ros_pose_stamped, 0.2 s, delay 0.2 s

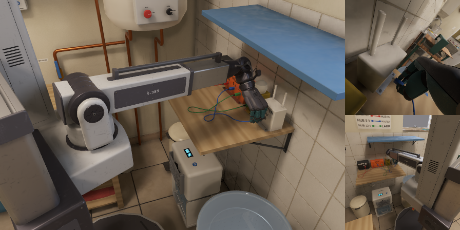R 685 -191 51, 10 -2 -99, -22 -98 0, 7, tips 15 36 121, 21 59 122, 4 57 123, -12 55 120, -28 57 108. Base. Camera -158 -670 722, 51 64 -58, 77 -63 -2
pose: {position: {x: 0.6851, y: -0.1910, z: 0.0514}, orientation: {x: 0.993, y: -0.110, z: 0.051, w: 0.007}}
gripper: {position: 0.0073}
thumb: {thumb_x: 0.0146, thumb_y: 0.0362, thumb_z: 0.1212}
index: {index_x: 0.0209, index_y: 0.0593, index_z: 0.1221}
middle: {middle_x: 0.0044, middle_y: 0.0575, middle_z: 0.1228}
ring: {ring_x: -0.0123, ring_y: 0.0553, ring_z: 0.1196}
little: {little_x: -0.0281, little_y: 0.0571, little_z: 0.1076}
base: {forward: 0.0000, left: 0.0000, turn_left: 0.000}

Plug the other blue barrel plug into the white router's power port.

pose: {position: {x: 0.6971, y: -0.1958, z: 0.0515}, orientation: {x: 0.992, y: -0.110, z: 0.053, w: 0.007}}
gripper: {position: 0.0000}
thumb: {thumb_x: 0.0146, thumb_y: 0.0514, thumb_z: 0.1151}
index: {index_x: 0.0205, index_y: 0.0520, index_z: 0.1202}
middle: {middle_x: 0.0042, middle_y: 0.0478, middle_z: 0.1181}
little: {little_x: -0.0280, little_y: 0.0565, little_z: 0.1074}
base: {forward: 0.0000, left: -0.0001, turn_left: 0.000}
